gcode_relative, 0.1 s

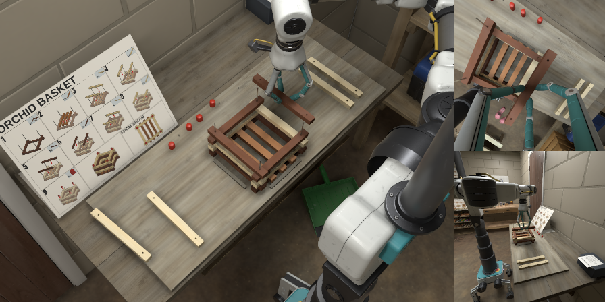R 419 -249 182, 0 -3 -100, 0 -100 3, 26, tips 0 -17 199, 18 11 199, -18 10 200. Base. Camera -75 430 1264, 38 -36 -85, -70 -71 -1

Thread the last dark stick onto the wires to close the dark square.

G91 G1 X-0.5 Y2.3 Z-1.5 A-0.7 B-0.1 C0.1 S11.0
